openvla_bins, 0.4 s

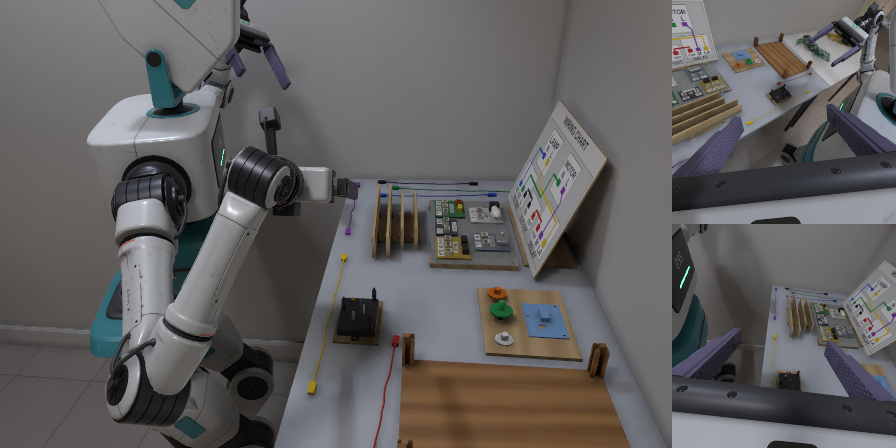R -39 -56 907, 21 0 98, 98 4 -21, 128. L -167 -338 1241, 42 83 -36, -64 -1 -77, 128. Base. Camera 699, -5 -88 -47

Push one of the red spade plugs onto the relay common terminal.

128 128 129 128 128 128 255 128 128 128 128 128 128 255 128 128 148
